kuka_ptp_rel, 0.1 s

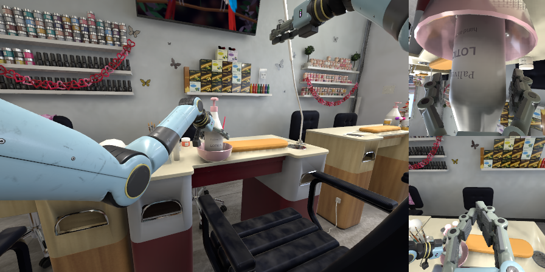R joints 90 -15 46 -137 54 -35, 793 86 472, 66 75 -8, 75 -66 2, 0. L joints 56 9 67 15 -63 -9, 809 299 101, 80 -8 -60, 9 100 -1, 104. Torso joints 297. Head 26 12. Camera 165 41 253, 88 43 -21, 44 -90 0

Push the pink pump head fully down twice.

R: PTP_REL {A1 0.02, A2 0.01, A3 -0.07, A4 0.03, A5 -0.03, A6 -0.03}
L: PTP_REL {A1 -0.99, A2 0.47, A3 3.26, A4 0.23, A5 -2.21, A6 0.65}
